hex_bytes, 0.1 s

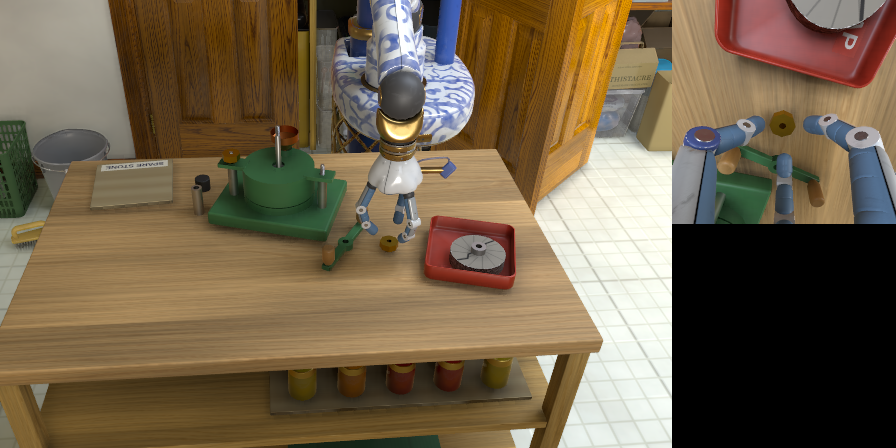R 112 710 966, 1 100 -1, -44 -1 -90, 46, tips 0 -31 147, 27 16 146, -27 16 147. Base. Camera 761, 1 59 81, 100 -2 0

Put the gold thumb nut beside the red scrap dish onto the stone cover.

7F27FF85D80D8057E3AD0800800800800800800800800800800800800
